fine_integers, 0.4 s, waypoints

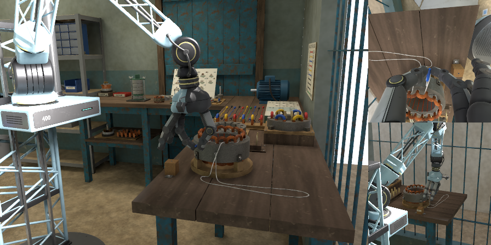R 719 37 137, 7 8 -99, -100 -5 -7, 3, tips 0 -16 175, 30 105 171, 0 11 177, -30 105 171. Base. Camera 1075 -781 406, -42 88 -22, 90 43 -3
71934,3701,13673,-22016,20964,70,339,0,-1554,17544,3034,10520,17094,0,1115,17682,-3034,10532,17099,0,0,0

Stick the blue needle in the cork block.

68951,3167,14657,-24112,20306,-4105,0,0,-743,17176,3034,9599,17573,0,-41,17209,-3034,9775,17551,-3,0,-1
